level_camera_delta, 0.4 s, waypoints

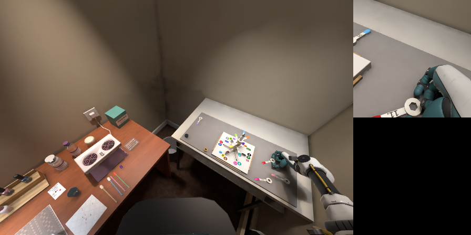R 596 726 325, -38 90 21, 48 0 88, 21, tips 17 22 106, 17 72 107, 6 44 74, -10 40 66, -21 39 59. Base. Camera 1516, 0 71 70, 100 0 0

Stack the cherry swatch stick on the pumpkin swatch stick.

R500505500499500499492t500505500i500492500m500500500r500500500l499500500 B500500500
